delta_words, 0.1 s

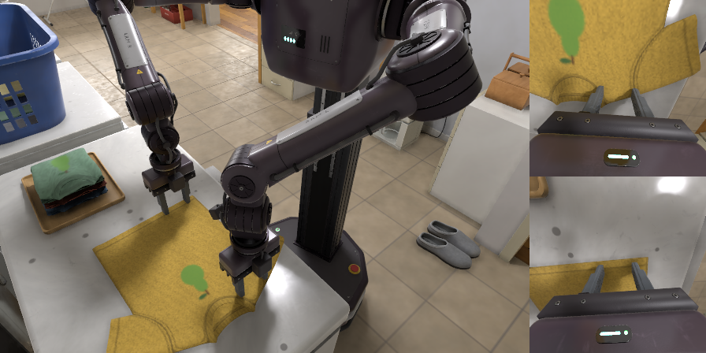R -223 644 632, 0 100 0, 76 0 65, 50. L -26 644 410, 1 100 0, 76 -1 66, 50. Base. Camera 665, 0 66 75, 100 0 0

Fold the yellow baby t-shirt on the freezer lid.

R down 1 L down 2 tipaway 0 B500500500
